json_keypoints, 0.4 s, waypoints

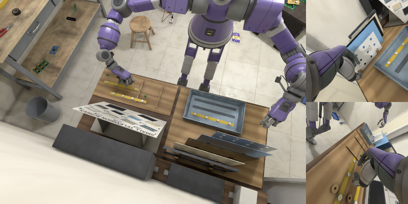R 416 -410 898, 34 5 -94, -3 100 5, 14, tips 18 26 107, 17 67 107, 6 43 74, -10 40 66. L 461 360 1015, 20 0 -98, -92 34 -19, 30, tips 15 -25 124, 23 -70 126, 7 -70 125, -10 -40 67. Camera 836 -28 1853, -34 -18 -92, -31 95 -7
{"right": {"points": [374.8, -416.5, 1010.9, 416.5, -426.9, 897.5, 415.4, -393.1, 899.1], "thumb": [17.7, 26.4, 106.6], "index": [17.4, 67.4, 107.5], "middle": [6.3, 43.1, 74.3], "ring": [-9.9, 39.9, 65.7]}, "left": {"points": [436.9, 359.5, 1132.1, 438.6, 368.0, 1009.9, 484.2, 351.0, 1019.4], "thumb": [15.0, -24.9, 124.0], "index": [23.5, -69.5, 125.6], "middle": [6.5, -69.6, 124.9], "ring": [-10.0, -40.3, 66.6]}}

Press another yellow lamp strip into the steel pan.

{"right": {"points": [373.6, -424.4, 1006.3, 415.0, -435.5, 892.9, 414.0, -401.8, 894.3], "index": [18.0, 66.9, 107.4], "middle": [6.3, 43.1, 74.5], "ring": [-10.0, 40.6, 65.0]}, "left": {"points": [436.8, 359.7, 1132.8, 438.4, 368.4, 1010.6, 484.3, 351.3, 1020.1], "thumb": [15.1, -24.6, 124.0], "index": [23.3, -69.5, 124.9], "middle": [6.5, -69.7, 124.9], "ring": [-10.0, -40.3, 66.7]}}
